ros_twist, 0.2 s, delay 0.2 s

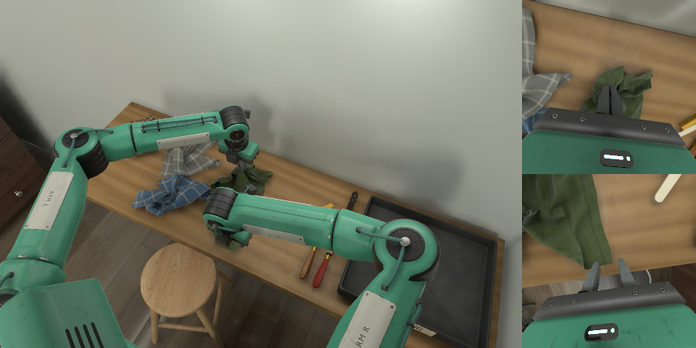R 487 58 58, 15 0 -99, 1 -100 0, 34. L 719 165 49, 11 -1 -99, 0 -100 1, 2. Base. Camera 133 -191 927, 53 26 -80, 44 -90 0

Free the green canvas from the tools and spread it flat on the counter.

right_twist: {linear: {x: 0.002, y: 0.040, z: -0.065}, angular: {x: -0.02, y: 0.11, z: 0.00}}
right_gripper: {position: 0.034}
left_twist: {linear: {x: 0.000, y: 0.000, z: 0.000}, angular: {x: 0.00, y: 0.00, z: 0.00}}
left_gripper: {position: 0.000}
cmd_vel: {linear: {x: 0.000, y: 0.000}, angular: {z: 0.00}}
